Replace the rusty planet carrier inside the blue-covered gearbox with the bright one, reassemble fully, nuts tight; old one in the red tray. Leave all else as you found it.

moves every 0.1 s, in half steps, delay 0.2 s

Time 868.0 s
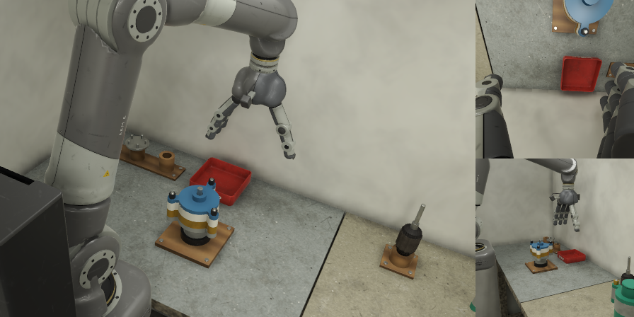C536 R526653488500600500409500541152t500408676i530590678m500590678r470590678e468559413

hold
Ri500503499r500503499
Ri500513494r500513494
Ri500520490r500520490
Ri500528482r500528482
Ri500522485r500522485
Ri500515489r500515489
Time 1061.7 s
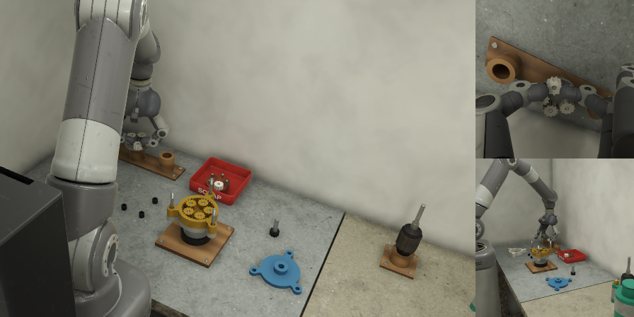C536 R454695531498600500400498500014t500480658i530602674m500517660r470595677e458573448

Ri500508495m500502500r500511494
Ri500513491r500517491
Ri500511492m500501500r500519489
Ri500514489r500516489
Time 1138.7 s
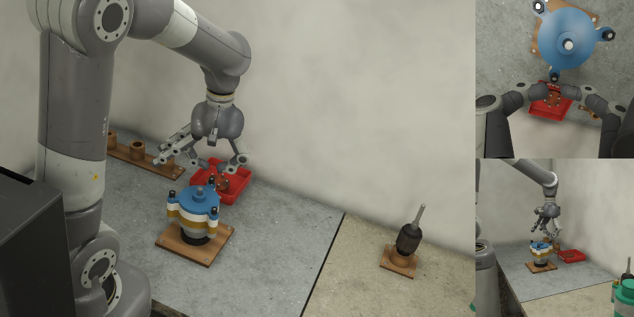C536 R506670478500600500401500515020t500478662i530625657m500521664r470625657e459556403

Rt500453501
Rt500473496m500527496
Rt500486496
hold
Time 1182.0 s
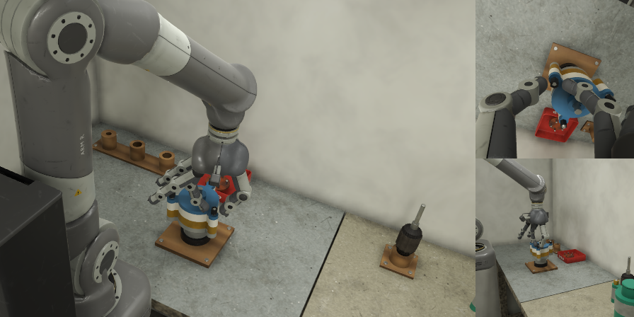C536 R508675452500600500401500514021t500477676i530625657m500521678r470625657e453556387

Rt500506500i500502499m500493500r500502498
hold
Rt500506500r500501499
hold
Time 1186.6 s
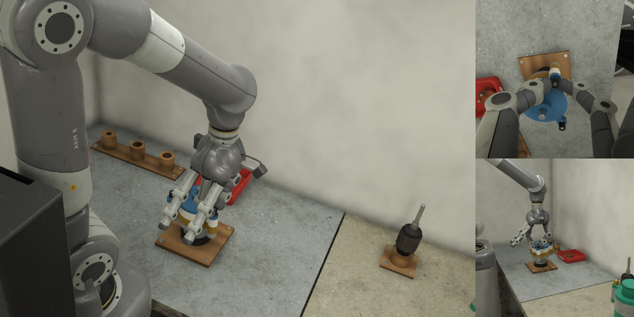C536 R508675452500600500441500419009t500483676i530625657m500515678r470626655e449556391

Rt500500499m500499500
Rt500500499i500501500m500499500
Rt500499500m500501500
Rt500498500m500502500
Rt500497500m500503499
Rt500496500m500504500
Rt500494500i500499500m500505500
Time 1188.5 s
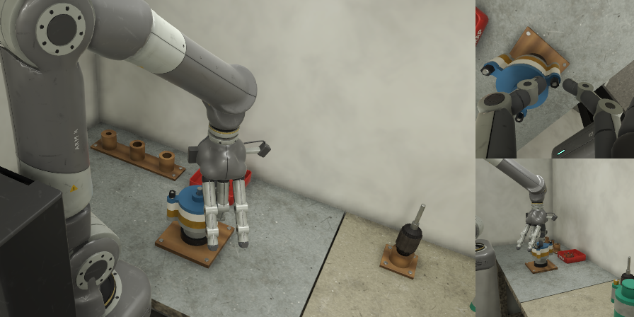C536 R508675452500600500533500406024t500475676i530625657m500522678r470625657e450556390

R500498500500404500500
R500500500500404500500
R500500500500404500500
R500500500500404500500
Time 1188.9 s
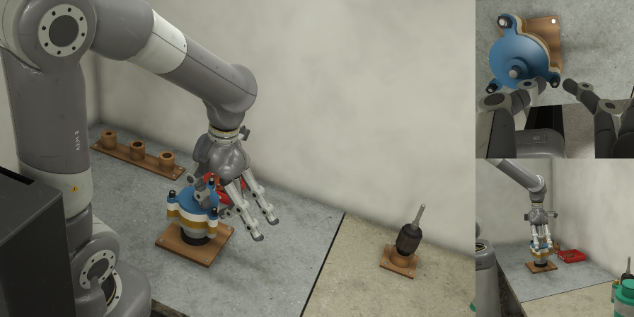C536 R508675452500600500588500453024t500475676i530625657m500522678r470625657e450556390

R500500500500404500500
R500500500500404500500
R500500500500402500500
R500500500500404500500
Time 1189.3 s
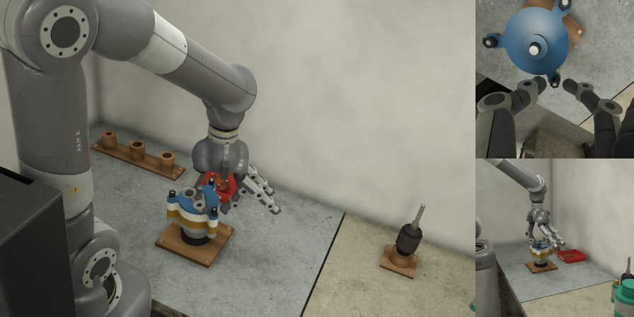C536 R508675452500600500597500525024t500475676i530625657m500522678r470625657e451556389

R500500500500404500500
R500500500500404500500
R500500500500404500500
R500500500500404500500
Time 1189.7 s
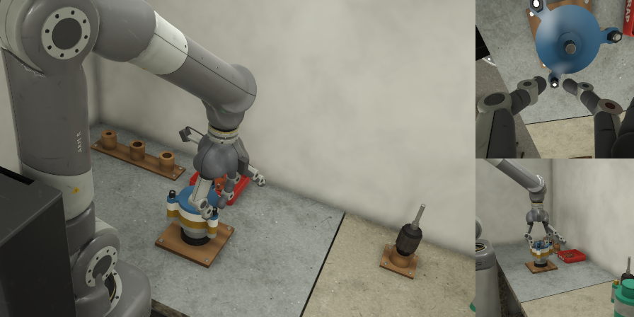C536 R508675452500600500546500589024t500475676i530625657m500522678r470625657e451556388

R500500498500404500500
R500500500500404500500
R500500500498404500500
R500500500498402500500
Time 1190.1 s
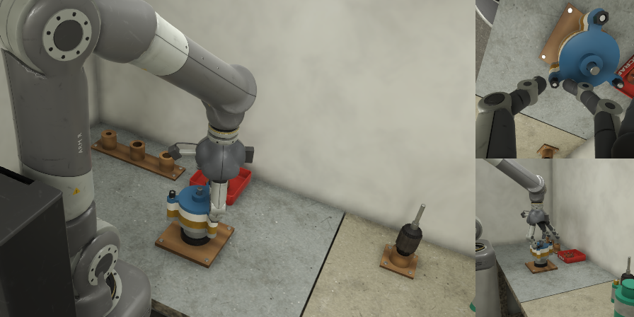C536 R508675452500600500483500599024t500475676i530625657m500522678r470625657e452556388

R500500500500404500500
R500500500500404500500
R500500500500402500500
R500500500500404500500
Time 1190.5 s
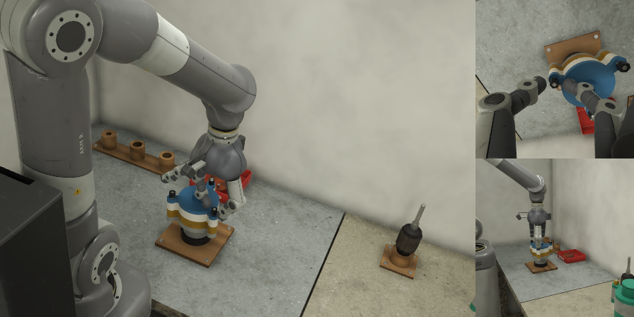C536 R508675452500600500421500561024t500475676i530625657m500522678r470625657e453556387

R500500500500432500500
R500500500500472500500
hold
hold
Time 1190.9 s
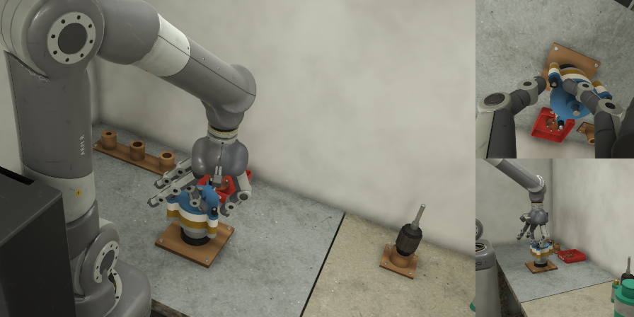C536 R508675452500600500400500507024t500475676i530625657m500522678r470625657e453556387

Rt500510500i500502498m500490500r500502498
hold
hold
hold
Rt500507499m500495499
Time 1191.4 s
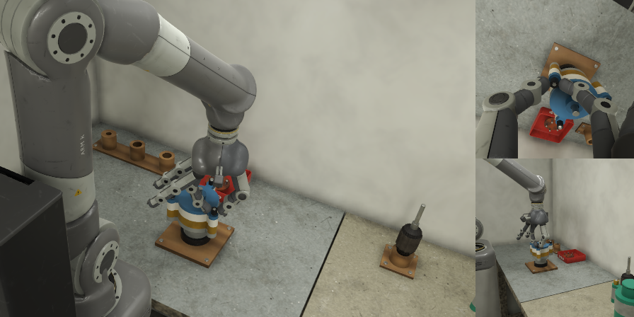C536 R508675452500600500400500507010t500482676i530626656m500515679r470626655e453556387

R500500500t500509497m500493498
Rt500511496m500490497
Rt500513495m500488496
Rt500514494m500486495
Rt500515493m500484493
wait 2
R498500500500518500500t500501500m500497499
R498500500500542500500m500494498
R498500500500564500500t500502499m500492497
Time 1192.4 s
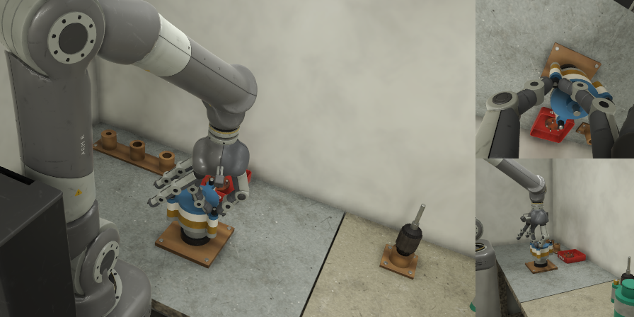C536 R509675452500600500400500507007t500485676i530627655m500515679r470627655e453556387

R500500500500582500500t500504498m500489496
R500500500500592500500t500506497m500487495
R500500500500596500500t500508496m500485494
R500500500500598500500
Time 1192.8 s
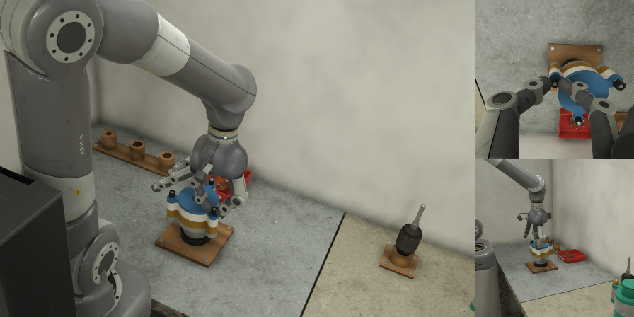C536 R508675452500600500414500551009t500483677i530627655m500515679r470627655e453556387

R500500500500598500500
R500500500500598500500
R500500500500596500500t500504500m500497499
R500498500500596500500t500506500m500495499
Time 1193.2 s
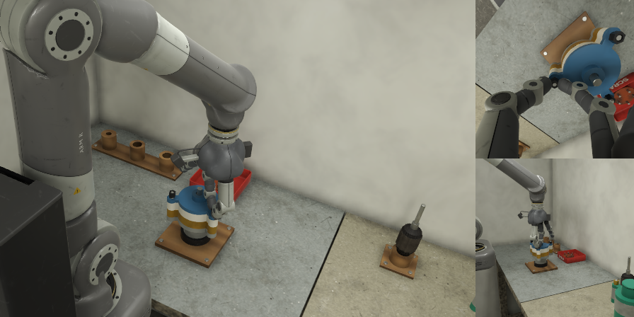C536 R508675452500600500471500596008t500483676i530627655m500514679r470627655e452556388

R500498500500598500500t500508500m500494498
R500500500500598500500t500510498m500491497
R500502500500598500500t500511496m500488495
R502502500500596500500t500511494m500486494
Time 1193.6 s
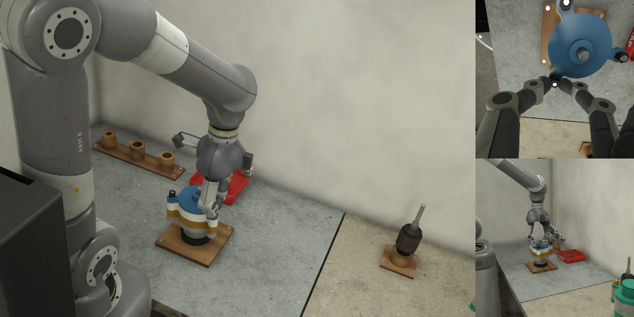C536 R508675452500600499544501590008t500484677i530627655m500515679r470627655e452556389

R502500500500596498500
R502500500500598498500
R502500500500598500500
R502500500500596500500
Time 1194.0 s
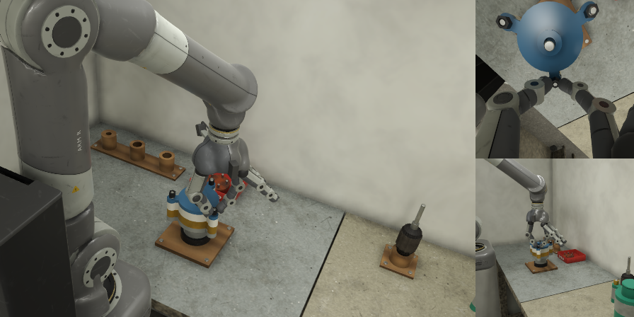C536 R508675452500600499593500536007t500484677i530627655m500515679r470627655e451556389

R502500500500596500500
R500498498500598498500
R500500500500598498500
R500500498500598500500
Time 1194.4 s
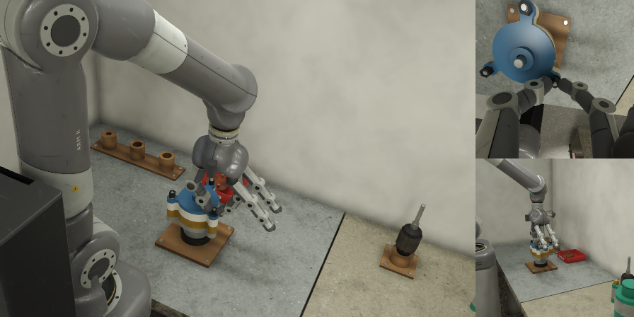C536 R508675452500600500589500454007t500484676i530627655m500515679r470627655e450556390

R500498498500596500500
R500500498500596500500t500502499m500496499
R500500498500598500500t500503499m500494498
R500498498500598500500t500504498m500491497
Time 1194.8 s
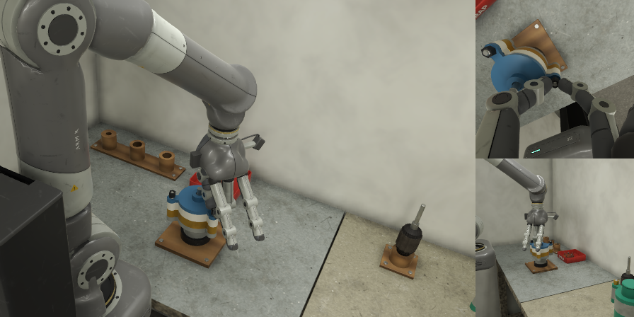C536 R508675452500600500534500406007t500484676i530627655m500515679r470627655e450556390

R500500500500596500500t500507497m500489496
R500500500500584500500t500509496m500487495
R500498500500566500500t500511496m500486494
R500498500500540500500
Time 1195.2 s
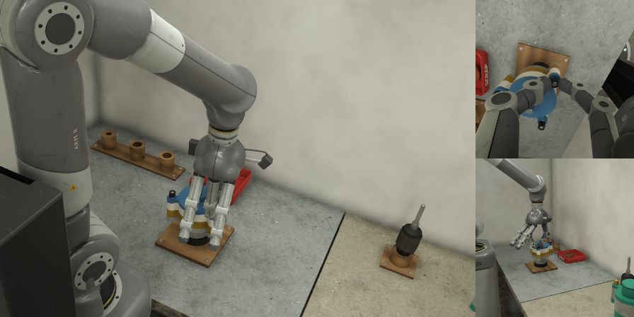C536 R508675452500600500469500405008t500483677i530627655m500515679r470627655e449556390

hold
R500500500500502500500
Rt500503499m500497499
Rm500496498
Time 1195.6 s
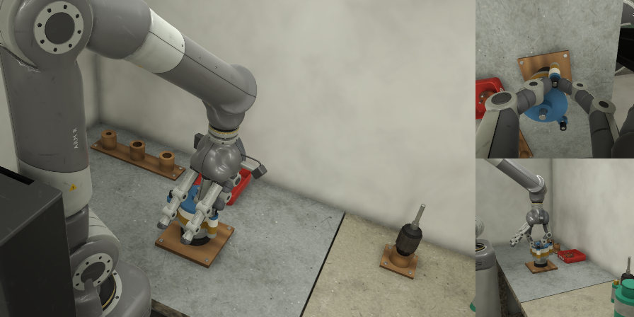C536 R508675452500600500440500420007t500484676i530627655m500514679r470627655e449556391

Rt500502499m500498499
R500498500500496500500t500500499m500499500
R500498500500466500500t500498500m500501500
R500500500500428500500t500497500m500502500
R500500498500408500500t500496500m500504499
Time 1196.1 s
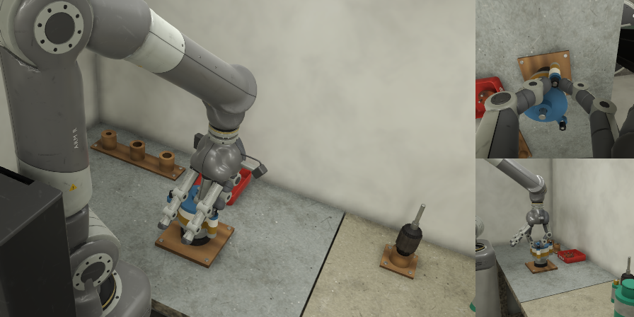C536 R508675452500600500444500417010t500482676i530627655m500516679r470627655e449556391

R500500498500404500500t500492500i500499501m500508499r500499501
R500500500500404500500t500494499m500506499
R500500500500402500500t500496500m500503500
R500500500500402500500i500499501r500499501
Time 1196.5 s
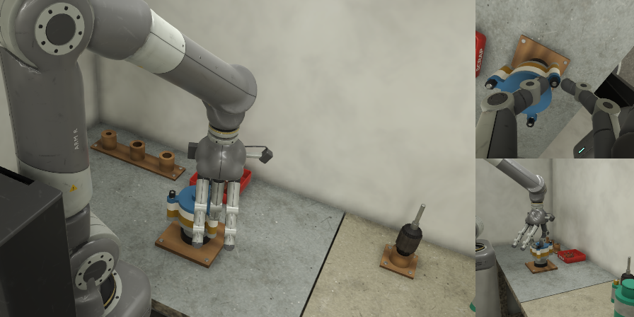C536 R508675452500600500510500400020t500477676i530626655m500521678r470626655e449556390

R500500500500404500500i500499501r500499501
R500500500500404500500
R500500500500404500500t500501500
R500500500500404500500
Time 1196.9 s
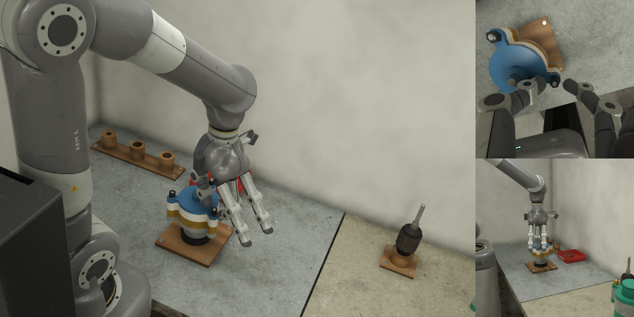C536 R508675452500600500575500434025t500475676i530625656m500523678r470625656e450556390

R500500500500404500500
R500500500500404500500
R500500500500402500500
R500500500500402500500
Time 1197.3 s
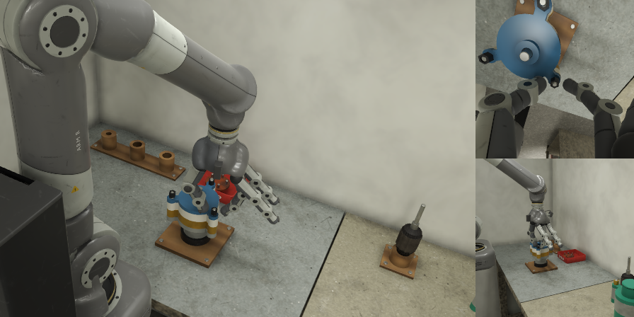C536 R508675452500600500600500502024t500475676i530625657m500523678r470625657e451556389

R500500500500404500500
R500498500500404500500
R500498500500404500500
R500500500500404500500
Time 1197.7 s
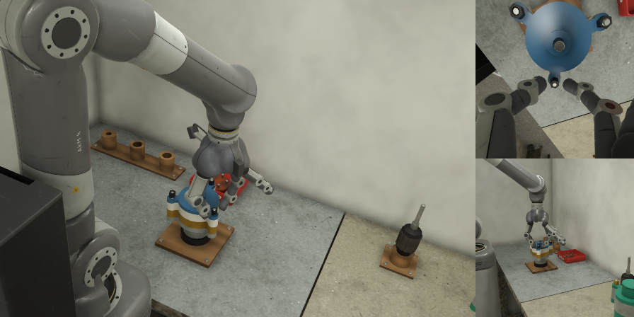C536 R508675452500600500572500569024t500475676i530625657m500523678r470625657e451556389

R500500500500404500500
R500500500500404500500
R500500500500404500500
R500500500498404500500
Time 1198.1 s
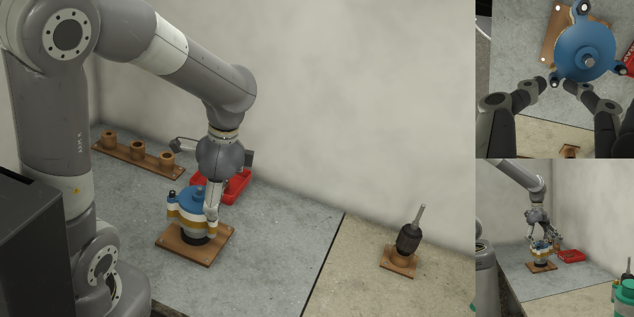C536 R508675452500600501497499600024t500475676i530625657m500523678r470625657e452556388

R500500500498404500500
R500500500500404500500
R500500500500404500500
R500500498500402500500
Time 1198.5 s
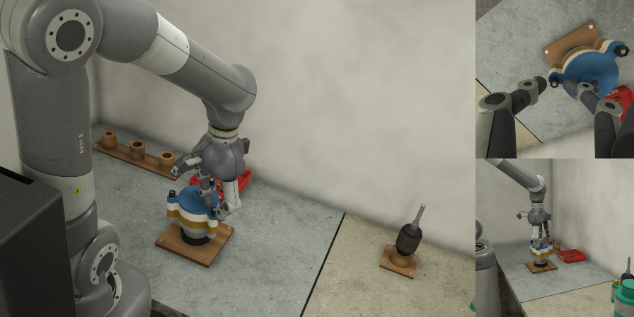C536 R508675452500600500430500572024t500475676i530625657m500523678r470625657e453556387

R500500500500402500500
R502500500500426500500
R500500500500466500500
R500500500500492500500
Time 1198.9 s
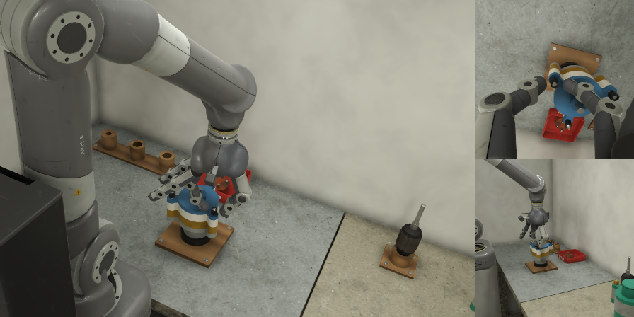C536 R508675452500600500401500516024t500475676i530625657m500523678r470625657e453556387

hold
hold
Rt500510500i500501499m500490500r500501499
hold
hold
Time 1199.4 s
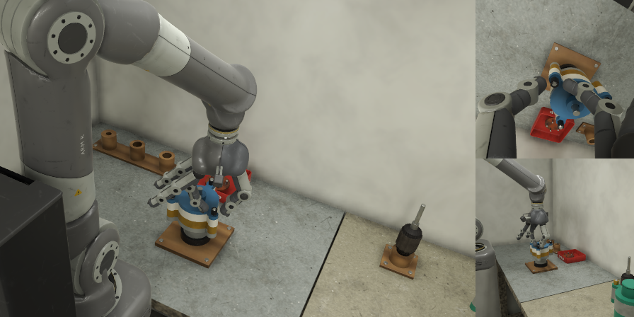C536 R508675452500600500400500507024t500476676i530625657m500523678r470625657e453556387

Ri500501499
Rt500506499m500494499
Rt500508497m500492497
Rt500509496m500489496
Rt500511495m500487494
Rt500512495m500485494
Rt500512494m500483492
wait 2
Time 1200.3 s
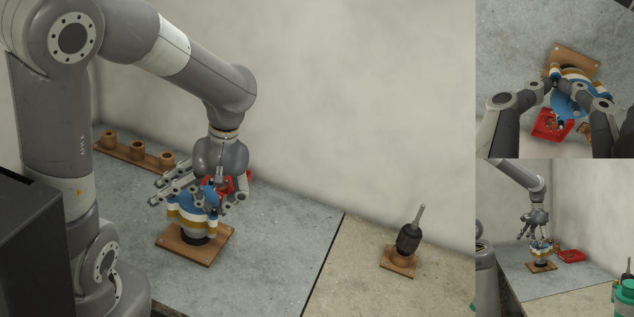C536 R508675452500600500400500508007t500484676i530626655m500515679r470626656e453556387

R500500500500520500500
R500500500500546500500
R500500500500570500500
R500500500500588500500
R500500500500596500500
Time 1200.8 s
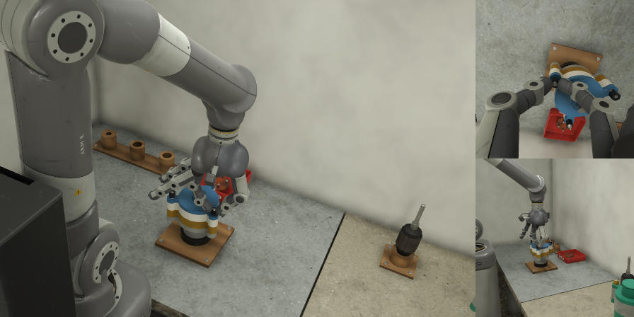C536 R508675452500600500405500531007t500484676i530626655m500515678r470626656e453556387

R500500500500596500500
R500500500500596500500t500501501m500496500
R500500500500596500500t500502501m500494499
R500500500500596500500t500503501m500492498
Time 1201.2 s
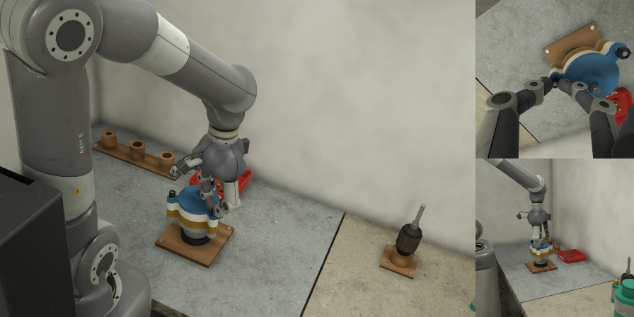C536 R508675452500600500450500586007t500485675i530626655m500515678r470626656e452556388

R500502500500596500500t500505500m500489497
R500502500500598500500t500507498m500487495
R500502500500598500500t500509497m500485494
R500502500500596500500
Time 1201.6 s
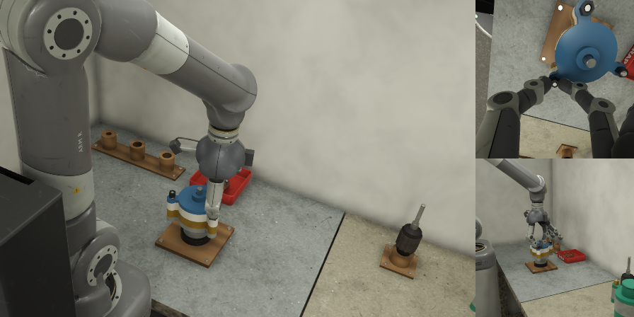C536 R508675452500600500522500598008t500483678i530626655m500515679r470626656e452556388

R500502500500596500500
R500502500500596500500t500502498m500498499
R500502500500596500500t500504496m500496497
R500502500500596498500t500505495m500494496
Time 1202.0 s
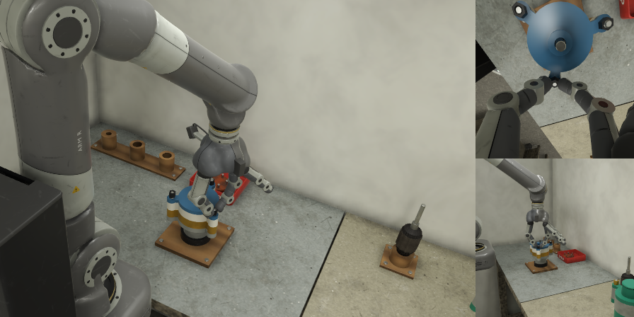C536 R508675452499600500587501549008t500484677i530626655m500515679r470626656e451556389

R500502500500596498500t500507494m500491495
R500500500500596500500t500509494m500489495
R500498500500596500500t500510496m500487496
R502498500500596500500
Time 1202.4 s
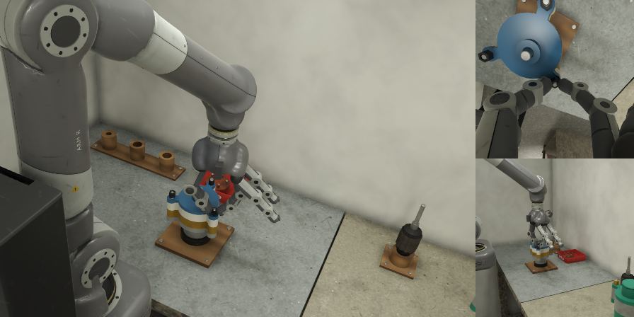C536 R508675452500600500599500487008t500484674i530626655m500515678r470626656e451556389

R500498498500596500500
R500500498500598500500
R500500500500596500500
R500500500500596500500
